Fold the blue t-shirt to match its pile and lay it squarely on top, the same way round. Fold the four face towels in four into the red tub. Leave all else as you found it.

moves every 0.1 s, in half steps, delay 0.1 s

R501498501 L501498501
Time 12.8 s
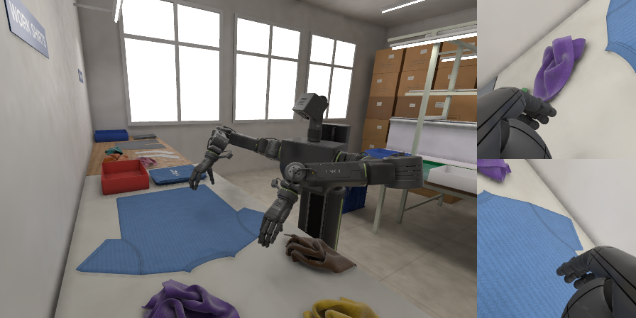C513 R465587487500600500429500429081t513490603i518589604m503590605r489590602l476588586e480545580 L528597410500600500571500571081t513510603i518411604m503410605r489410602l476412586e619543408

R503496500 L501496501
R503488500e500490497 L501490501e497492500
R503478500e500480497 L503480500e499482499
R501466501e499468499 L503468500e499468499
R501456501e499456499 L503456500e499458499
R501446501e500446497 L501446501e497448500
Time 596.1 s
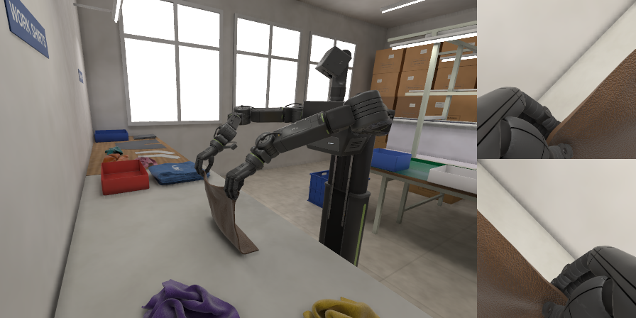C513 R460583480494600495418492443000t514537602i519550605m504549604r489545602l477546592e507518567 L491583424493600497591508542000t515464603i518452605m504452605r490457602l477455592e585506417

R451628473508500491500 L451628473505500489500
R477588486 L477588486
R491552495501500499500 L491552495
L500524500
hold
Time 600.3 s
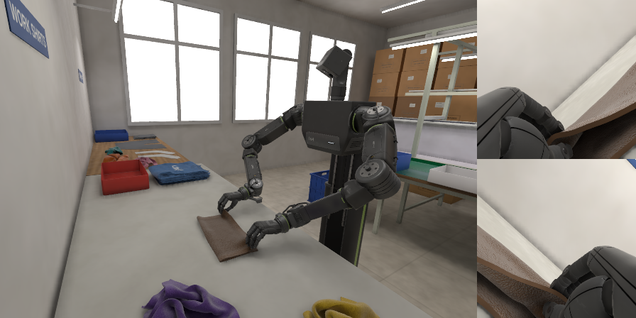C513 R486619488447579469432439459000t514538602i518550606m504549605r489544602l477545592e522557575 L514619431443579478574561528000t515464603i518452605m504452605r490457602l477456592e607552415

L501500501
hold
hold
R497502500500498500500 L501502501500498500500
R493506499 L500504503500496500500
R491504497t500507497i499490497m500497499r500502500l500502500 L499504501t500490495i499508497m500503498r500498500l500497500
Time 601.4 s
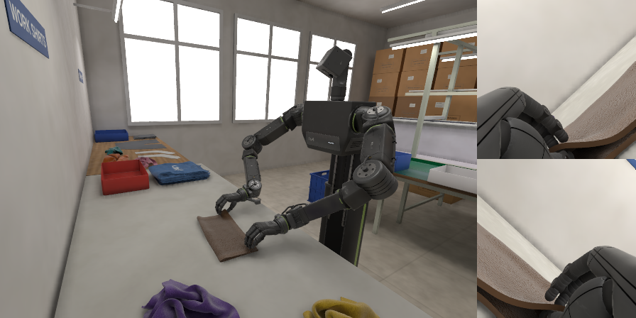C513 R484619487448579468433439458014t513527604i518553605m504553605r489552602l477554592e522557574 L513619431443579477573562529013t513473605i518448605m504448605r490448602l477447592e605552416

R506492503t500492500i500507500m500507500r500508500l500508500 L506492503t500508500i500493500m500493500r500492500l500492500
R509492505t500499500i500501500m500501500r500502500l501502500 L509492503t500501500i500499500m500499500r500498500l501498500
R516492510t500494500i500507500m500506500r500507500l500507500e497494506 L516492507t500506500i500494500m500493500r500493500l501493500
R522492515t500495500i500506500m500506500r500506500l500506500e497494511 L524492509t500506500i500494500m500494500r500494500l500494500
R529494519t500495500r500505500e500496514 L533494515r500494500l500494500
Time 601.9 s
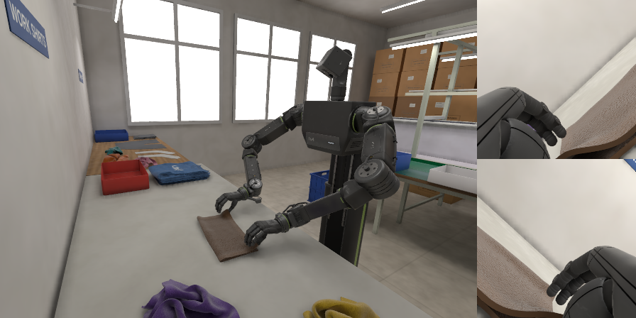C513 R487618489448579468433439458032t512518605i518562605m503561605r489562602l477564592e522556576 L516618432443579477573562529031t512482604i518439605m503438605r490438602l477437592e606551415

R533496521e503500517 L537496513
R533496521e503502517 L536496515
R529490516e502498516 L531490513
R523470514e496488521 L524470509
R517446511e491478524 L519448507
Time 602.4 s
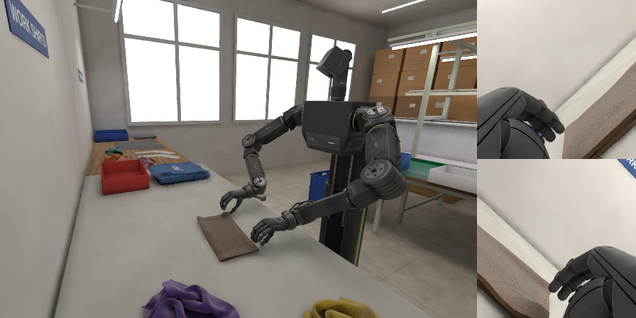C513 R492615492448579468433439458035t512516605i518563605m503563605r489563602l477565592e522556580 L522615434443579477573562529035t512484604i518437605m503437605r489436602l477435592e610550412

R510434507e486472523 L511434505
R506436506e486472520 L507434504
R503454503 L504454501
hold
hold
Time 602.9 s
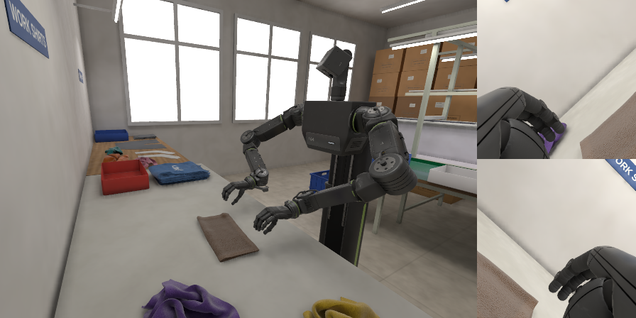C513 R493606493448579468433439458035t512516605i518563605m503563605r489563602l477565592e520551584 L523606434443579477573561529035t512484604i518437605m503437605r489436602l477435592e613545408

hold
hold
hold
L501498501
L499498501
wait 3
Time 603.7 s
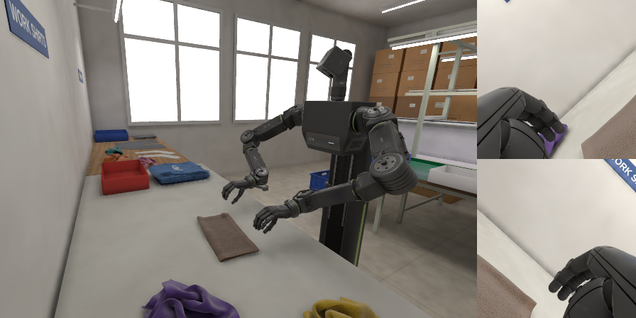C513 R493605493448579468433439458035t512516605i518563605m503563605r489563602l477565592e520551584 L523605434443579477573562529035t512484604i518437605m503437605r489436602l477435592e613545408

hold
B503499500
B513496500
R500500500 B526492501
B538488501
B545486501
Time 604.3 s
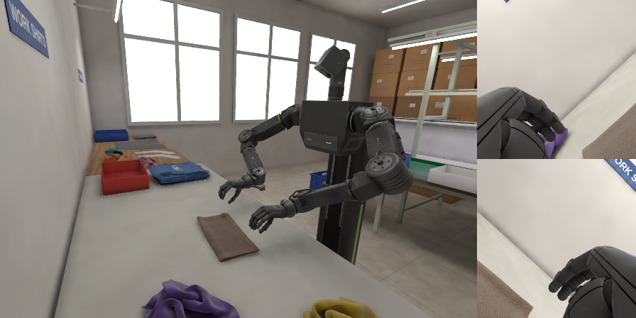C513 R485605491447579468433438458035t512516605i518563605m503563605r489563602l477565592e510551581 L514605432443579477573562529035t512484604i518437605m503437605r489436602l477435592e603545407

B548485501
B544486502
B536488501
R509494503499500501500 B524492501
B511497500
